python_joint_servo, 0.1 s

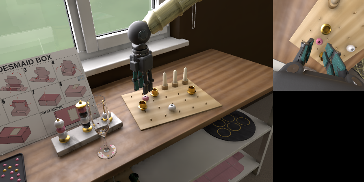R joints 109 38 54 106 99 64 -26, 721 -162 842, 0 0 -100, -100 6 0, 40. Torso joints 615. Camera 207 423 1286, 59 -62 -51, -75 -65 -8
arm.servo_j([1.908, 0.669, 0.941, 1.854, 1.725, 1.110, -0.447])
arm.gripper.move(0.040)
torso.move(0.615)

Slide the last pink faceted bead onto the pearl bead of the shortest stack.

arm.servo_j([1.898, 0.681, 0.929, 1.855, 1.712, 1.096, -0.454])
